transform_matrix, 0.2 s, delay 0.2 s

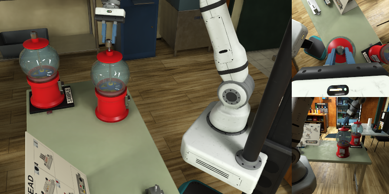R 556 137 1199, -25 44 -86, 87 49 0, 27. Base. Camera -128 906 1685, 44 -67 -60, -82 -57 4
matrix: -0.424 0.871 -0.249 0.556 0.749 0.492 0.444 0.137 0.509 0.002 -0.861 1.199; gripper: 0.027
base: 0.000 0.000 0.000

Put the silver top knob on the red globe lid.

matrix: -0.419 0.871 -0.256 0.553 0.731 0.491 0.474 0.136 0.539 0.012 -0.842 1.200; gripper: 0.000
